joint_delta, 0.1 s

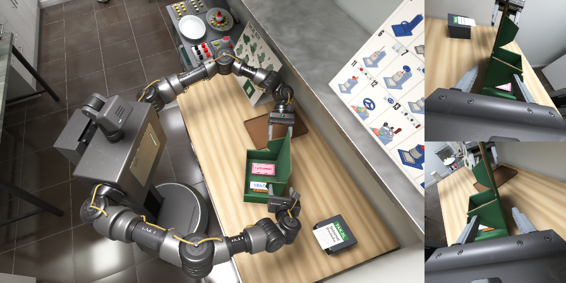R joints 97 15 -115 55 -11 57 -95, 681 -2 186, -10 86 -49, 99 6 -10, 72. L joints 100 43 -112 71 -24 56 -108, 657 232 186, 7 -87 -49, -99 -13 9, 73. Torso joints 697. Base. Camera 582 -426 1183, -19 51 -84, 97 22 -9

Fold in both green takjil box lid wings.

R489479506459510530496478 L491482509478507514502477 B500500500
